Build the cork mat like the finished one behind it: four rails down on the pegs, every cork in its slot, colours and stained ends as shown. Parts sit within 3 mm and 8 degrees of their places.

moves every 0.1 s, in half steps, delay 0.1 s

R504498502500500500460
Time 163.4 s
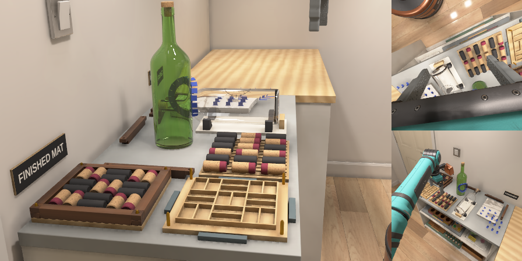C519 R571530511500600500461500408110

R498502513500500500460
R490508529500498500460
R475522559500498500460
R459536591500496500460
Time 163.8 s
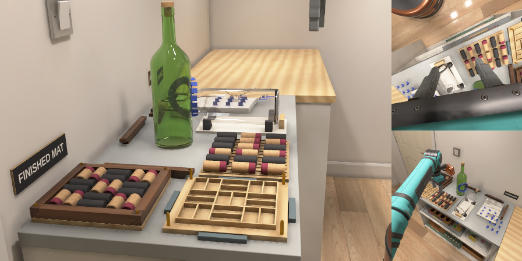C519 R570531514500600500462500408058

R447550621500496500500
R441556638500494500500
R437558645499494502500
R436560647501494503500
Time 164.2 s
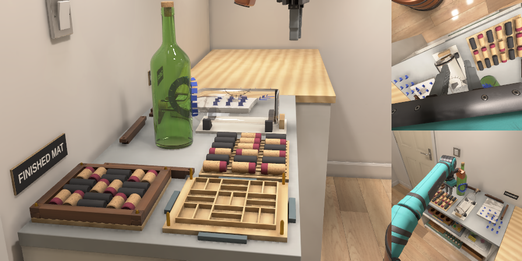C519 R560540534501600500464500407029

R435560649501494503500
R436560647502494501500
R436560647502492501500
R435560646
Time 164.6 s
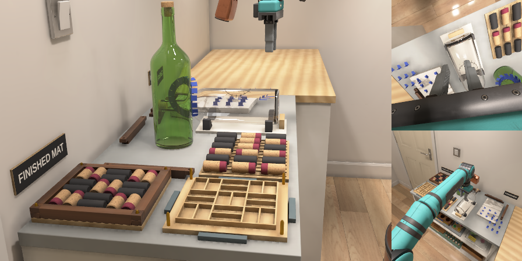C519 R549551559500600499468499405029

R435560649502494501500
R434560648502494501500
R434562648502492501500
R435560646502492501500
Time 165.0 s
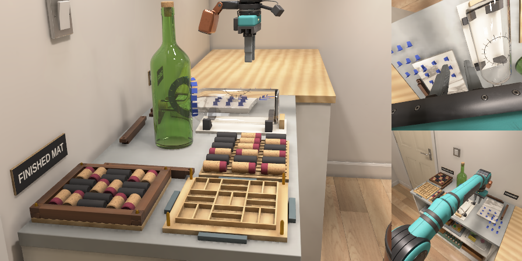C519 R538562584500600499471499404029

R435560646
R435560646502494501500
R435562646502494501500
R435562646502492501500
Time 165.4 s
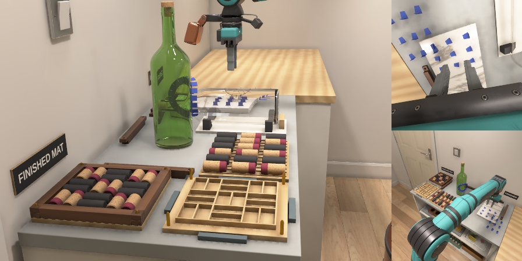C519 R527572609500600499475499403029

R435560644
R438556639502494501500
R447548617
R462534586500496500500
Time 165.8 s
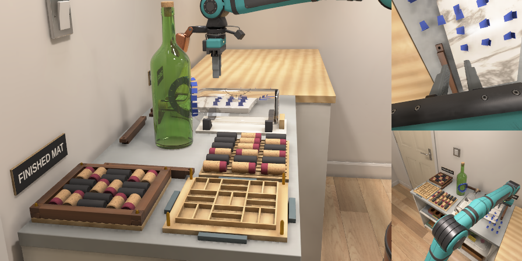C519 R516583634500600499479500402029

R477520551
hold
R497500505502498501500
hold
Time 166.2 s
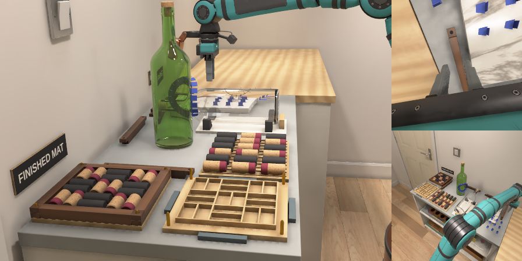C519 R512587643500600499480499402029

hold
hold
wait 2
R504494497
hold
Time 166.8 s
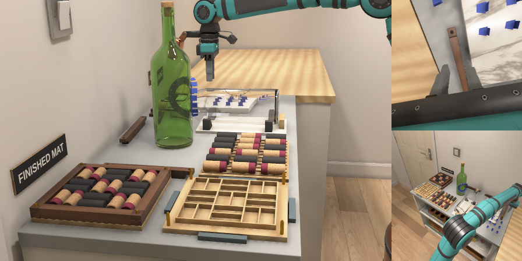C519 R512587643500600500480500402029

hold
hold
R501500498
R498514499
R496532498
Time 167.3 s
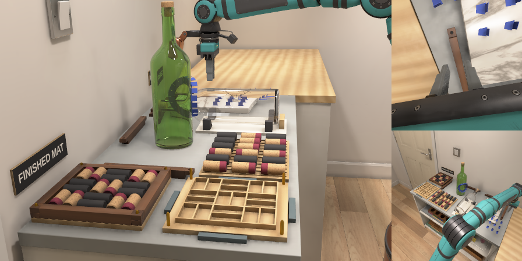C519 R512586643500600500480500402029

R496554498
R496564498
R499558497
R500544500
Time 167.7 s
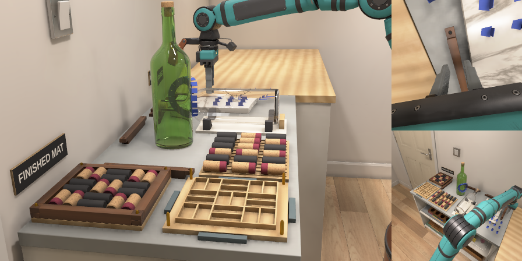C519 R511594643500600500480500402029

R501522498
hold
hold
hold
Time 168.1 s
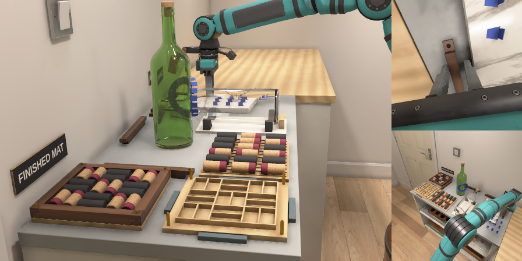C519 R511600643500600500480500402029

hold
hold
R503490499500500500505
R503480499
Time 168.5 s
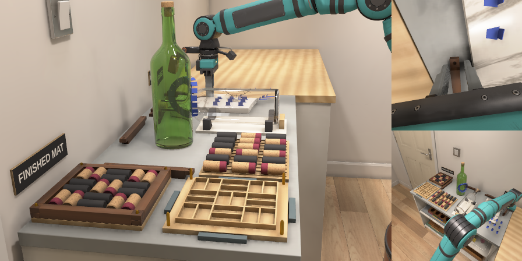C519 R511600643500600500480500402029

R502460501
R500446500501502503500
R497438501502506510500
R496442503504512520500
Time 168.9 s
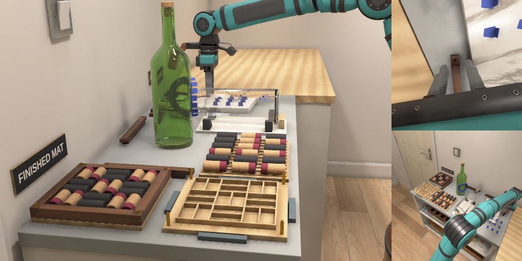C519 R511595643500600500480500402034

R493452505507518530500
R492466507510522534500
R491480505509520531500
R494488504508516524500
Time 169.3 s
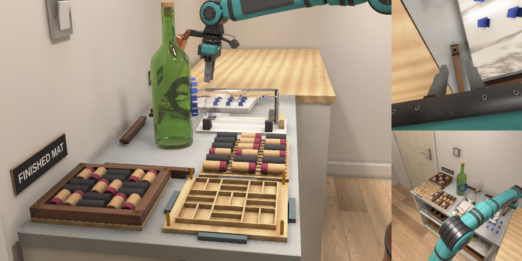C519 R510587644486599504472500404034

hold
R500494500
R500496500501502503500
hold
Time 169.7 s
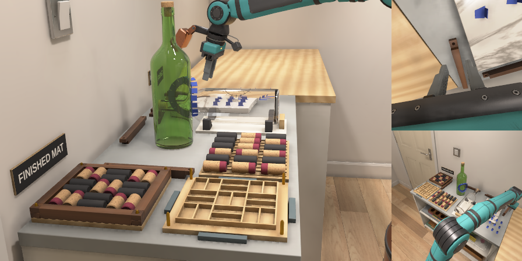C519 R509586644476597509465500406034

hold
R492506503
R479516505
R462532513
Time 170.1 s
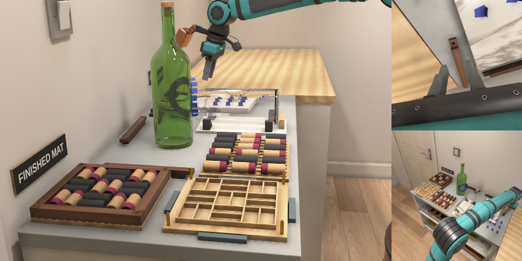C519 R509586644475597509464499407034

R452544516
R456550516
R467550513
R484542505
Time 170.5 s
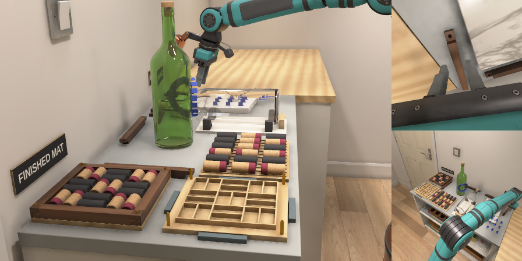C519 R501593647476597509464499407034

R495532502
hold
hold
hold
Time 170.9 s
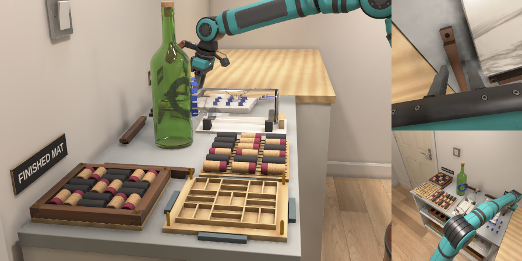C519 R499599648476597509464500407034

hold
R501498498500500500466
hold
hold
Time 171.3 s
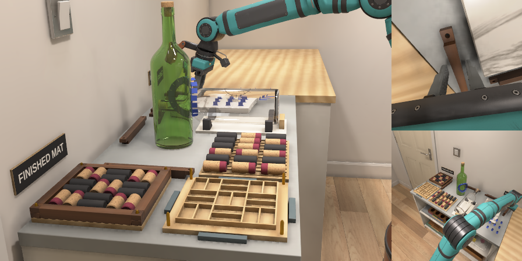C519 R499600648475597509464499407022

hold
R503492499
R503482499
R505464498
R506442496
